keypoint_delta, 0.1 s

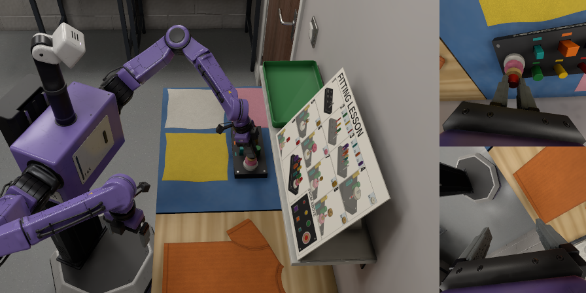R -237 1115 642, -1 100 0, 92 1 -38, 94. L 142 1259 1080, 30 95 -9, 29 0 96, 21. Base. Camera 1367, 1 75 66, 100 -2 0

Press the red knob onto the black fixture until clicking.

R501500500501500500501501500 L501508500495500490501500509 B500500500
